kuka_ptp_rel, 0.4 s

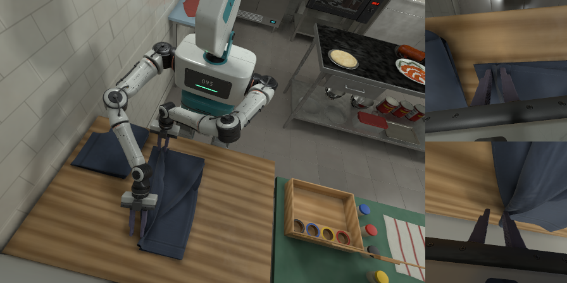R joints 83 16 -111 65 -133 35 -114, 725 -68 871, 70 17 -69, -24 97 0, 30. L joints 94 -15 -109 96 -102 70 -56, 323 -144 869, 21 -7 -98, -16 98 -10, 20. Torso joints 389. Base. Camera 808 140 1805, -56 -5 -83, -29 94 15

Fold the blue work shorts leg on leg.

R: PTP_REL {A1 2.22, A2 3.81, A3 -0.18, A4 3.99, A5 2.67, A6 1.88, A7 -1.19}
L: PTP_REL {A1 -1.09, A2 -0.42, A3 0.45, A4 -1.63, A5 -1.56, A6 -2.44, A7 0.02}
